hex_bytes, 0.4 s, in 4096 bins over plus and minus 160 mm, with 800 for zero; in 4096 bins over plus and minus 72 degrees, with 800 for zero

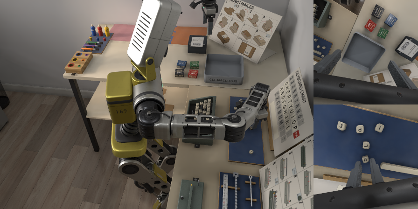R 388 1015 900, 0 100 0, -23 0 97, 20. L 215 735 1344, 0 100 0, -7 0 100, 110. Base. Camera 1051, -5 69 72, 100 7 0

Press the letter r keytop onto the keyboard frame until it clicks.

7FE8018C0800800800FFF800800800800800800000800800800
